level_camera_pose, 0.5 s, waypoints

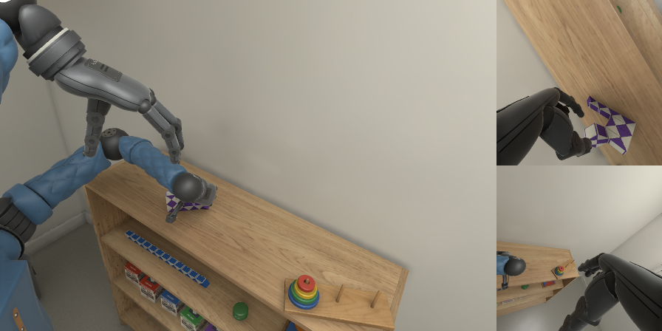R -151 241 394, 2 100 1, 98 -3 19, 96, tips 17 -13 122, 29 106 123, 6 107 125, -18 107 121. L -126 616 758, -50 42 76, -82 -50 -26, 24, tips 17 -19 123, 26 -74 125, 6 -43 75, -13 -40 67. Camera 724, 4 55 83, 100 -8 0
R462560348502600501598497519096t500500500i500500500m500500500r500500500 L468654439450542576418450474024t500500500i500500500m500500500r500500500

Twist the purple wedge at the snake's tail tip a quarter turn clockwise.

L464658446450541576418450473024
